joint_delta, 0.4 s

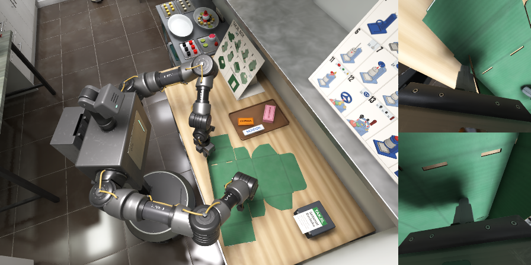R joints 96 20 -114 80 -58 35 51, 532 -117 18, -30 35 -89, -94 -27 21, 0. L joints 108 7 -119 120 -55 1 66, 408 60 32, 2 -7 -100, 72 -69 6, 0. Torso joints 695. Base. Camera 489 -530 1183, -9 53 -84, 100 2 -9

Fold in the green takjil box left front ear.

R489496495493505493497500 L515488490396533580262501 T498 B500500500
